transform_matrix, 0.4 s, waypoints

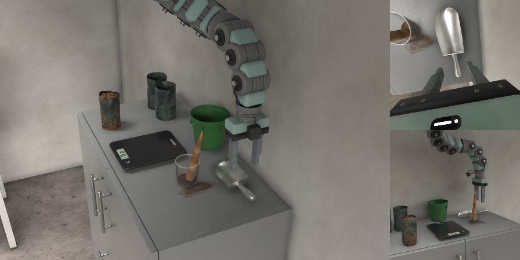R 495 182 110, 2 0 -100, -2 100 0, 60. Camera 1410 -416 850, -78 38 -51, 43 90 2
matrix: -1.000 -0.018 0.017 0.495 -0.018 1.000 -0.005 0.182 -0.017 -0.005 -1.000 0.110; gripper: 0.060

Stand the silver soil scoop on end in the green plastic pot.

matrix: -1.000 0.000 -0.003 0.492 0.000 1.000 0.001 0.184 0.003 0.001 -1.000 0.046
